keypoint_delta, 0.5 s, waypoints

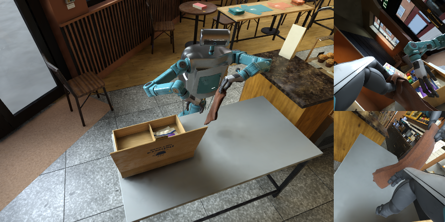R 171 955 970, 5 100 -1, 97 -5 -24, 72, tips 15 4 125, 21 90 125, 4 91 126. L 317 765 938, -51 82 -25, 73 57 37, 2, tips 13 -34 125, 17 -51 125, 5 -51 126. Base. Camera 1162, -1 70 71, 100 2 0

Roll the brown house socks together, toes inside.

R498501500507501498498500499t500500500i500500500m500500500 L501500500497498497504503501t504476491i502515493m500507496 B500500500
